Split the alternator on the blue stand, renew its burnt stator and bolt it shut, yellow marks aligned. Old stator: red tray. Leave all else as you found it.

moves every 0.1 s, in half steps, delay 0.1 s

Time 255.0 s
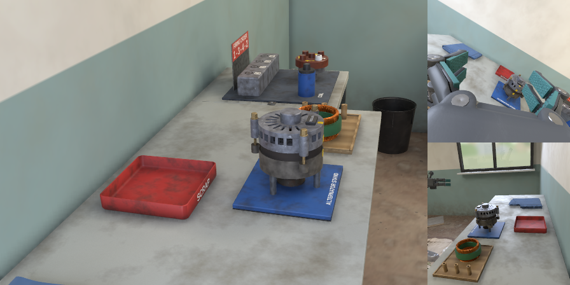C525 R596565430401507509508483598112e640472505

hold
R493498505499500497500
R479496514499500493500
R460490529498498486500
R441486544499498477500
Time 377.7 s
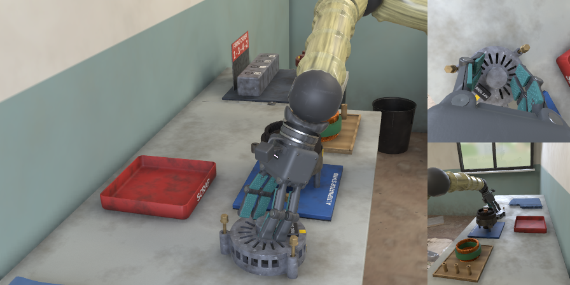C525 R513624436459590482460500591065e582549554

R500476500
R500452500
R500428500
R503412504
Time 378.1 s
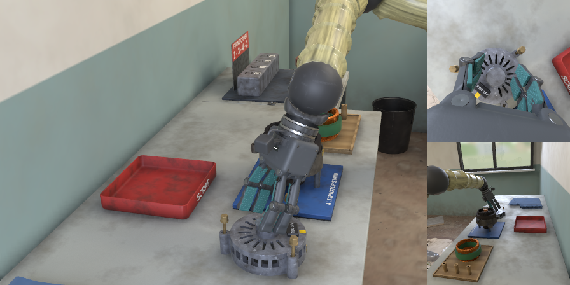C525 R513618436459590482460500592065e583546555

R504406514501502498500
R510412532501504498500e523466525
R515424553500508500500
R522446575500510500540
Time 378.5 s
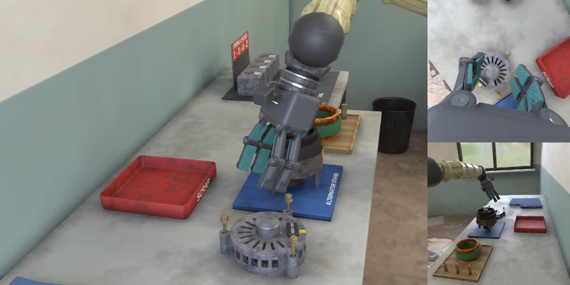C525 R514599439460590483461500592065e587537558

R526468588500512500540
R528488594501512498540
R527498595501512498530
R526500597500514500500e542506579
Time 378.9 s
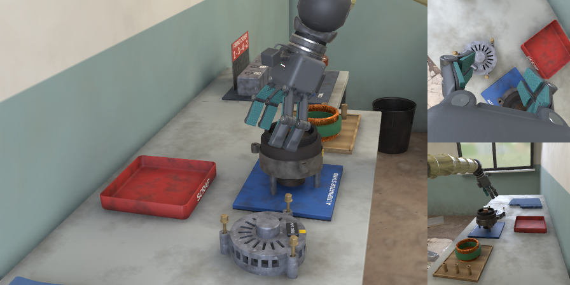C525 R520591458458590486469500595104e596533573

R528500598500514500500e545510578
R528502594501512498500e546508572
R524502587503512499500e545508564
R520500569502510501500
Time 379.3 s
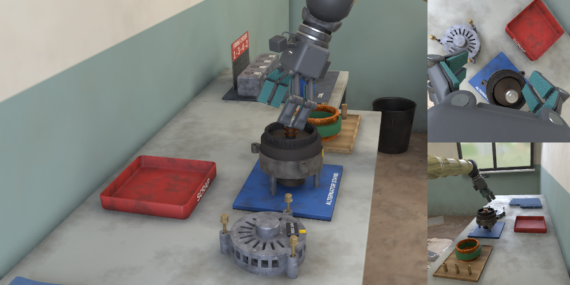C525 R526591479457590490478501598112e606535591

R515500549500508500500
R508500527501504498500
R503500511
R500500500
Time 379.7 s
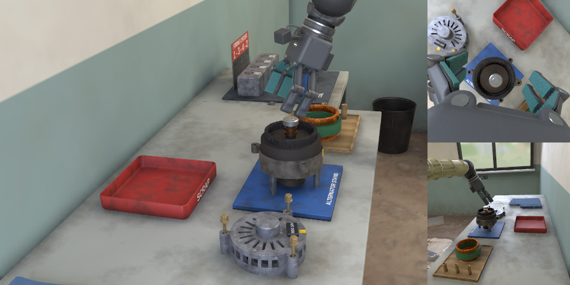C525 R529591491456590492484500599112e612536599

hold
hold
R501518498
R501536498
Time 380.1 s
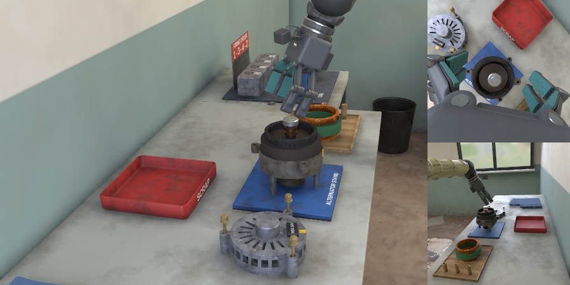C525 R529591491457590493484500599112e613536599

R498550499
R500556500
R501550498
R500536500
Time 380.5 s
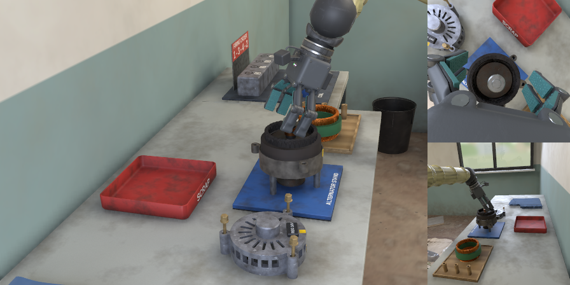C525 R529603491457590493484500599112e611539599

R500520500
hold
hold
hold
R501498498500500500483
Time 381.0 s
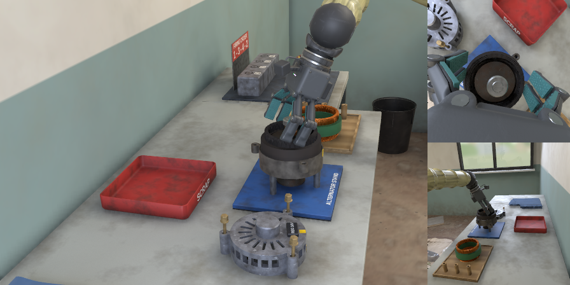C525 R529606491457590493484500599112e610541600

hold
hold
hold
R501490498
R501472498
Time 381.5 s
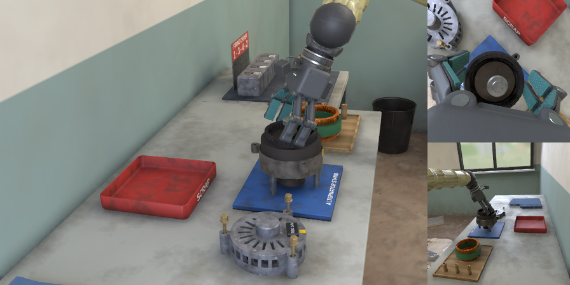C525 R529606491457590493484500599109e610541600

R501438498e509484500
R503404499
R493384501
R473386499500502500500
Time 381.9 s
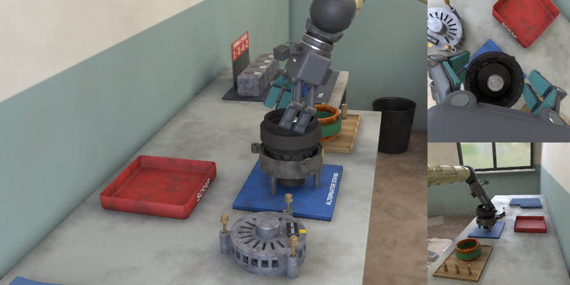C525 R528596491456590493484500599109e612538599

R443410502
R414446505500502500500e472492463
R395474506500504500500e460506456
R390488508
